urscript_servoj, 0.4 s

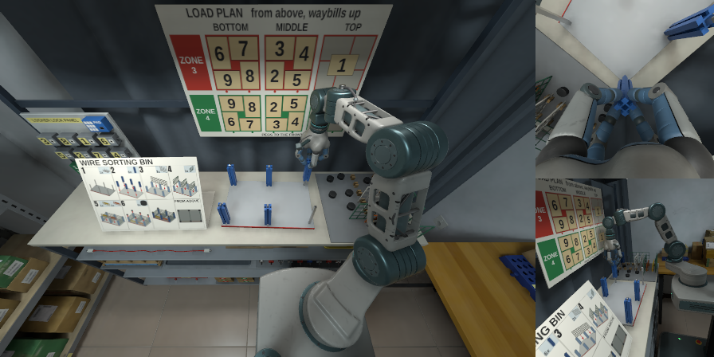R joints 49 -67 20 84 0 76 18, 558 2 1031, 0 0 -100, 100 -1 0, 20, tips 0 -19 157, 19 0 157, 0 20 157, -19 0 157. Torso joints 584. Base. Camera 18 165 1552, 65 1 -76, 2 -100 0
servoj([0.8589, -1.1778, 0.3513, 1.4705, 0.0065, 1.3236, 0.3194])
rq_move(224)
set_thumb([0.000, -0.019, 0.157])
set_index([0.019, 0.000, 0.157])
set_middle([0.000, 0.020, 0.157])
set_ring([-0.019, 0.000, 0.157])
set_torso([0.584])
set_base([0.000, 0.000, 0.0000])

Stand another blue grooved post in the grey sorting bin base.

servoj([0.9356, -1.2623, 0.4301, 1.5179, 0.0000, 1.1946, 0.3328])
rq_move(248)
set_thumb([0.000, -0.007, 0.151])
set_index([0.000, 0.000, 0.147])
set_middle([0.000, 0.001, 0.147])
set_ring([-0.001, 0.000, 0.147])
set_torso([0.585])
set_base([0.000, 0.000, -0.0001])
